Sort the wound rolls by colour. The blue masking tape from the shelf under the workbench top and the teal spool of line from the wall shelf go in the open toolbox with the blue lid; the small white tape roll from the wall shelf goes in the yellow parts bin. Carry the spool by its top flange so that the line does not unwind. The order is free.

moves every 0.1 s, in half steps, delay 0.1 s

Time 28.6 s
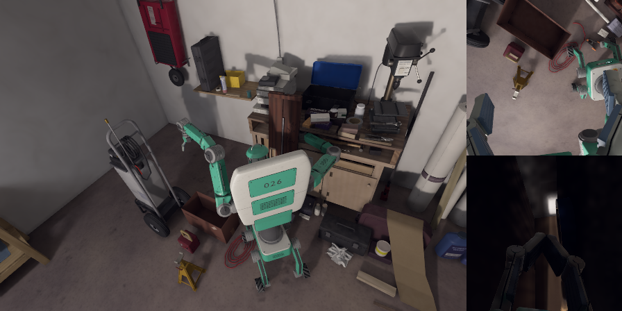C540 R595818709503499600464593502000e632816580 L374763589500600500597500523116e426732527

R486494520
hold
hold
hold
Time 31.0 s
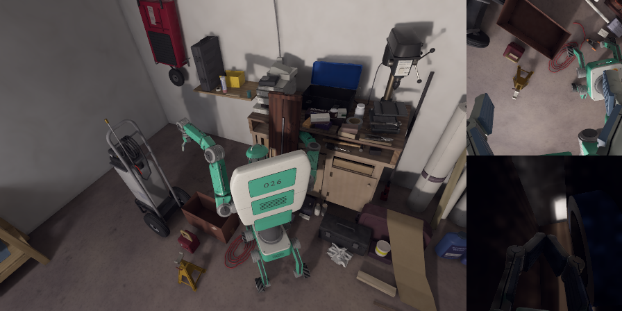C540 R591815738508496600460591507000e602817600 L373763589500600500597500523116e426732526

R498504496496500500500
hold
hold
R499498497
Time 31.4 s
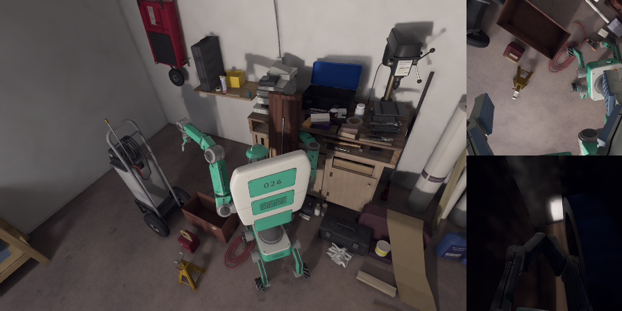C540 R591817738508498600459591505000e601816600 L374763589500600500597500523116e426732526

R501498494
R505496480
R513496461500502500500
R519496448
R519496444
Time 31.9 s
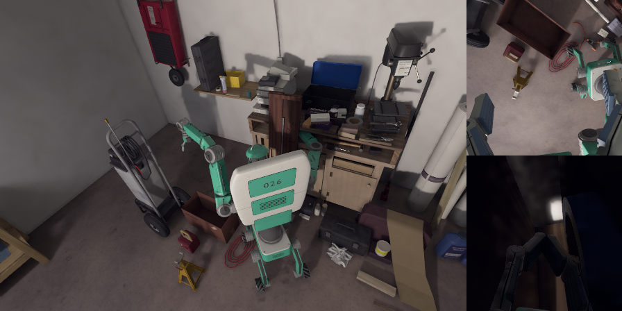C540 R592817734509499600459591505000e607816597 L373763589500600500597500523116e426732526

R517496443500502500500
R517498443
R517498443501502498500
R519498444501502498500
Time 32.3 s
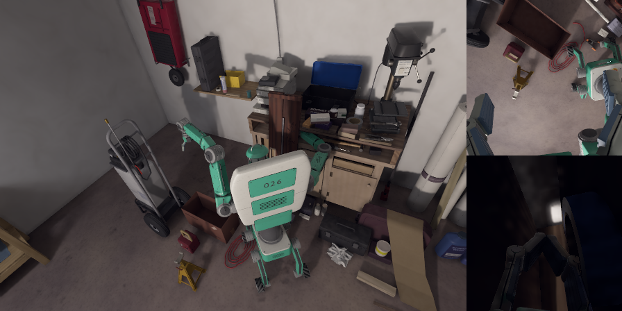C540 R596817723510499599459591505000e621816590 L374763589500600500597500523116e426732526

R519498444501502498500e544512461
R520500442499504497500e540508463 Le497502505
R521500440500504496500
R521500440501504494500
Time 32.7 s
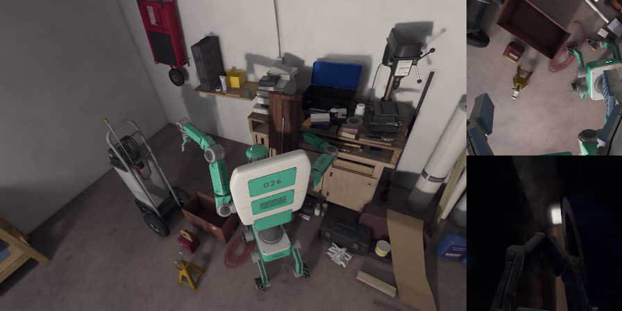C540 R600817711512499599460592506000e631816581 L374763589500600500597500523116e427731526

R520500442501506494500
R520500442500506493500
R519500439500506493500
R522500439500506493500
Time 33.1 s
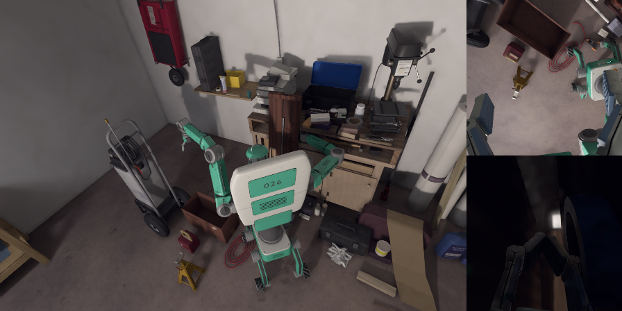C540 R604817699516498599464593507000e639815573 L373763589500600500597500523116e426732527

R521500440500506493500
R521500440500506493500
R521500440500506493500
R524502440500506493500
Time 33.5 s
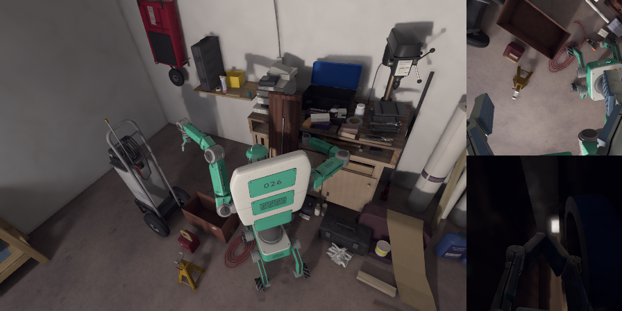C540 R609816687520498598469595508000e645814564 L373763589500600500597500523116e426732527

R525502441498508492500
R527502442497508489500
R527502442497510485500
R523502441498510483500
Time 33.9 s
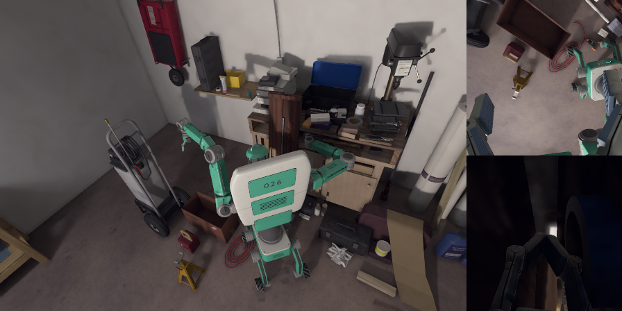C540 R613816675525499597474596508000e650813554 L373763589500600500597500523116e426732527

R511502442497508482500
R499502442493504480500
R489504443494502478500
R484504444494500478500
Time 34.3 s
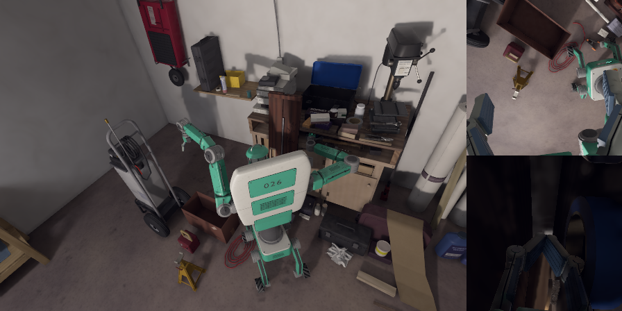C540 R616816663529498596487599506000e654813546 L373763589500600500597500523116e426732527

R476504449495496481500
R473504454496490486500
R473504463500486493500
R472504472499482497500
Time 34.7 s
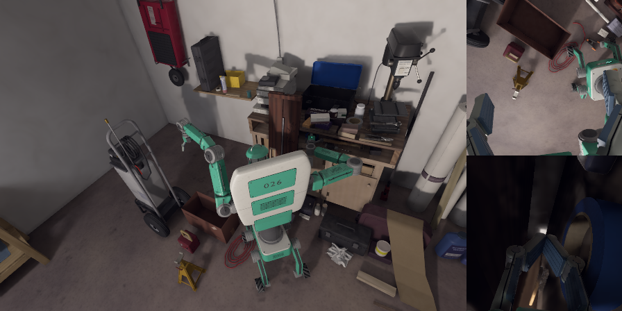C540 R612816653526498596499600502000e656813539 L373763589500600500597500523116e426732527

R473504482500480500500
R474504489500480500500
R474504494501482498500
R476504498501482498500
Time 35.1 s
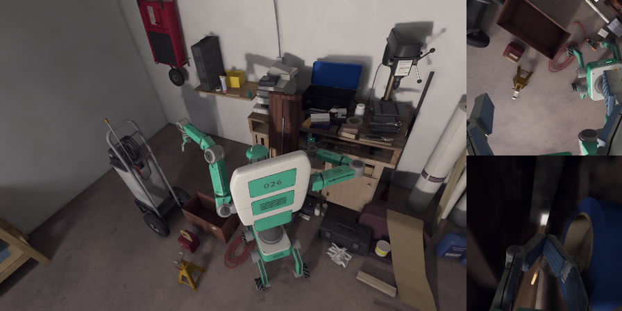C540 R607816649514498599500600502000e657813534 L373763589500600500597500523116e426732527

R478504499500482500500
R478504501502482501500
R478504501502484501500
R480504502500484500500e501494498
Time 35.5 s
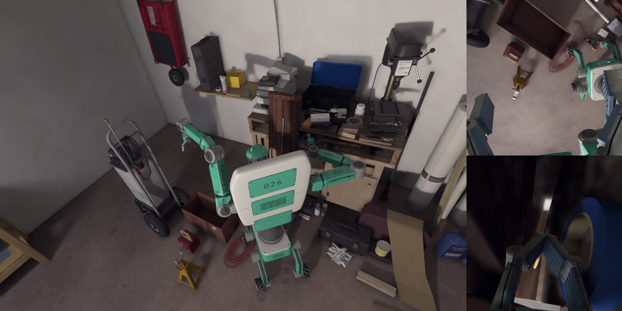C540 R602816648502498600500600502000e658812531 L373763589500600500597500523116e426732527

R477504503500484500500e499494502
R481504505503486499500
R480504507503486499500
R483504506500488500500
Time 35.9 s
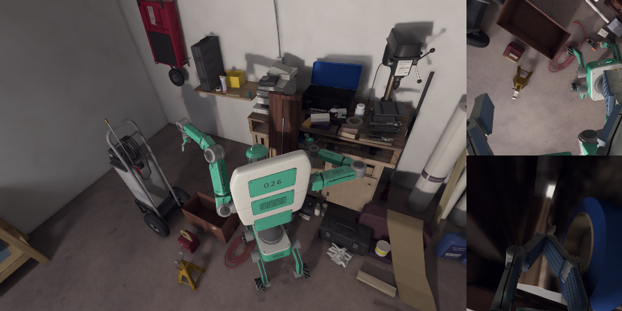C540 R598816649491498600500600502000e658812531 L373763589500600500597500523116e426731527

R488504505500492500500
hold
hold
hold
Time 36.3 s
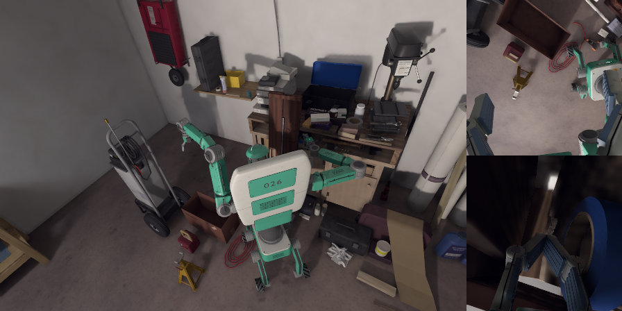C540 R596816650486499599500600501000e658812531 L374763589500600500597500523116e426731527

R501492494500502500500
R508482486499508502500
R519480472497516501500
R525486461496520500500
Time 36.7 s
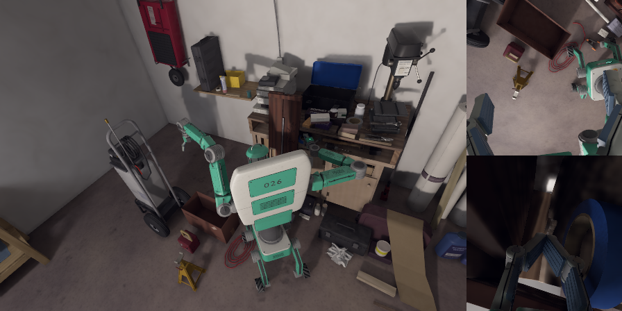C540 R598815648489500599500600500000e658812530 L374763589500600500597500523116e426731527

R531492455494524499500
R535494456493526500500e503490471 Le501504503
R543496454486526504500
R551498453479524504500
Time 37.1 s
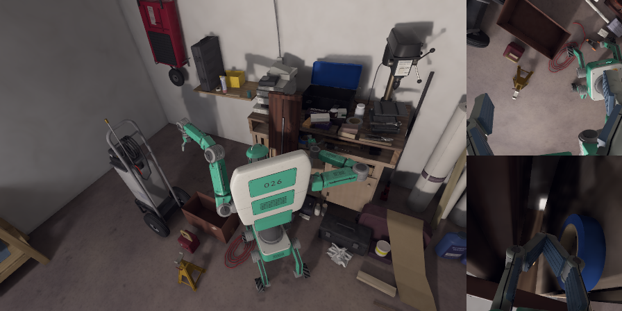C540 R605814639506505600499600495000e659811524 L374763589500600500597500523116e426731527

R558496453476524505500
R561498455475524504500
R563500456474524505500
R564500454475524506500
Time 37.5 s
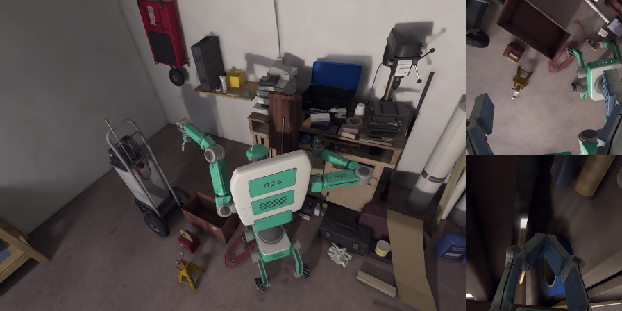C540 R617814630522523595494597478000e659809515 L374763589500600500597500523116e426732527

R569500453475526506500e497490466
R574500453477526507500e496488463
R578502458480524507500e495488460
R579504460485522505500
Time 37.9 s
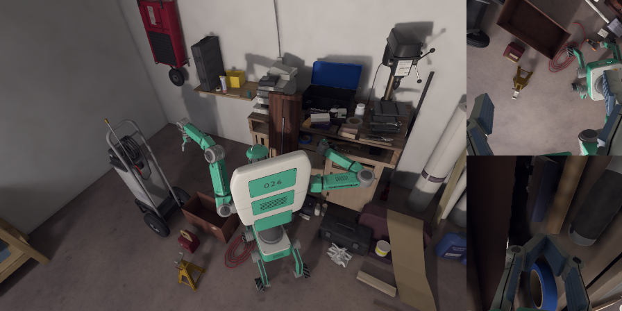C540 R632815620537540584483592464000e659807507 L374763589500600500597500523116e426732527

R565504468491518504500
R545502478495514501500
R523498488
hold
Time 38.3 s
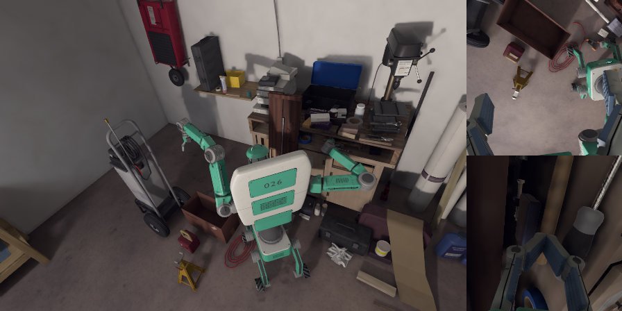C540 R644817615545546577477589460000e658806499 L374763589500600500597500523116e426732527

R499496497
hold
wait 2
R496504500
R493514500499502502500
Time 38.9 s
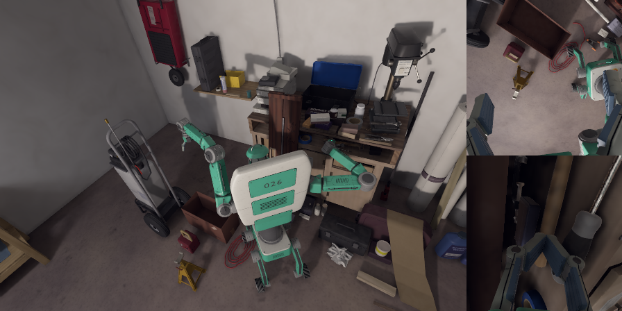C540 R644817615545546577477589460000e658806499 L374763589500600500597500523116e426732527

R493518500
R493516500
R482506511
R465506524
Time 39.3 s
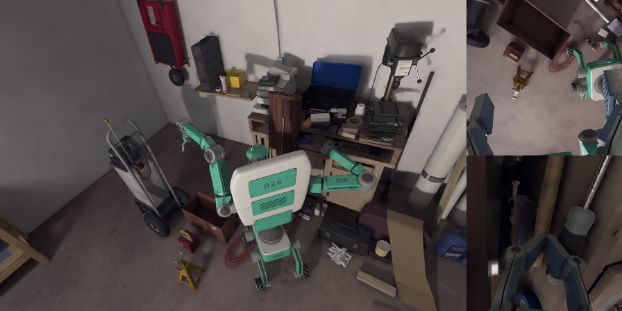C540 R643820615546546576476589461000e658806500 L373763589500600500597500523116e426732527

R451506536
R445506539
R441506542
R441506542
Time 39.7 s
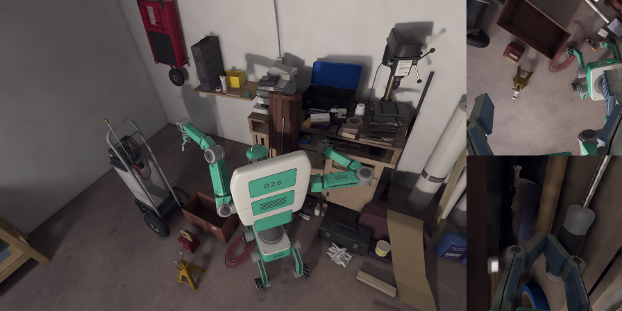C540 R634820622546546576476589461000e659807511 L374763589500600500597500523116e426732527

R441506542
R444506541
R448506537
R457506530
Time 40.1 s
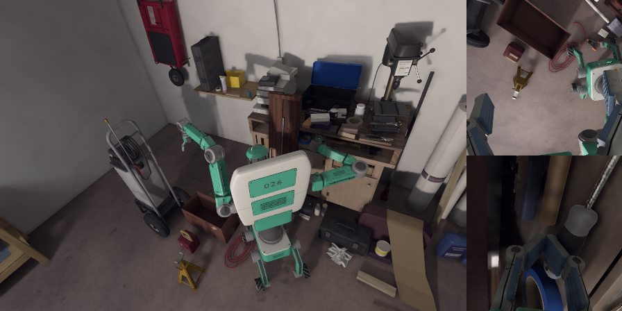C540 R623820630546546576476589461000e658809528 L374763589500600500597500523116e426732527

R474506517
hold
hold
hold
